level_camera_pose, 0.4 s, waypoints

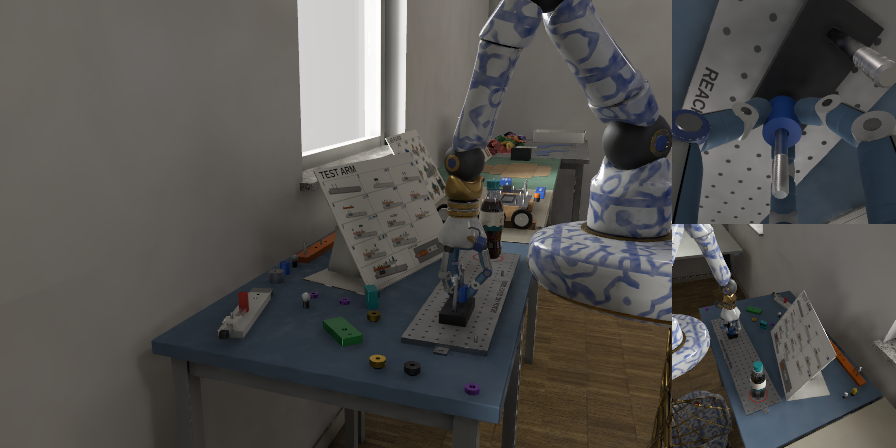R 240 390 1052, 1 100 -2, -92 1 38, 19, tips 0 -18 146, 15 8 146, -16 8 146. Base. Camera 445, 0 24 97, 100 2 0
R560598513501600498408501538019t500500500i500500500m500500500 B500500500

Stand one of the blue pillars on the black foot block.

R560598513501600498408501538028t500494500i506503500m495503500
